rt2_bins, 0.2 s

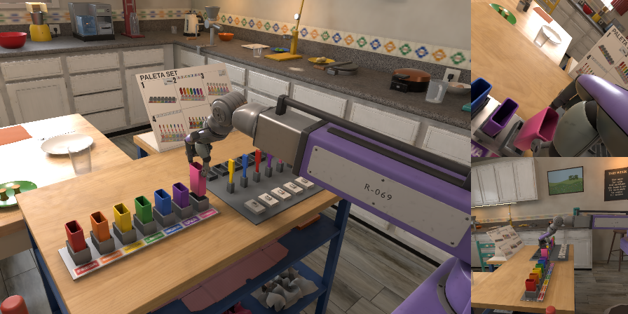R 719 126 133, 2 -1 -100, 100 3 2, 22, tips 15 16 122, 15 74 123, 7 32 69, -8 29 65, -17 31 57. Base. Camera 25 564 589, 69 -57 -46, -62 -78 4

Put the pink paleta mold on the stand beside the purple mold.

0 128 128 125 129 130 128 236 128 128 128 128 128 128 128 128 128 128 128 128 128 128 128 128 128 128
